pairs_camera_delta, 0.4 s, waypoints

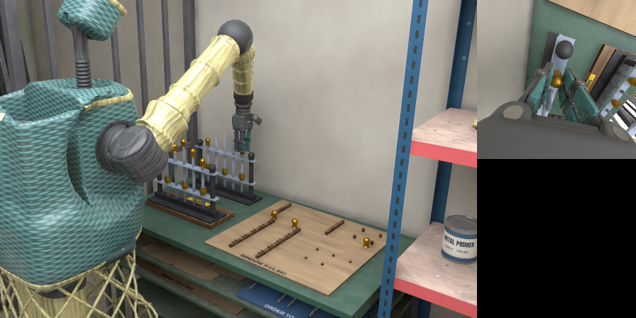R 17 -50 2187, -2 95 32, -63 24 -74, 20. Base. Camera 915, 0 -94 -33

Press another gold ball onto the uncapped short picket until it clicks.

position x=+7 y=-30 z=-18 rotation rx=-0.1 ry=-0.3 rz=-0.1 grip=+17 | base forward=+0 left=+0 turn_left=+0.0
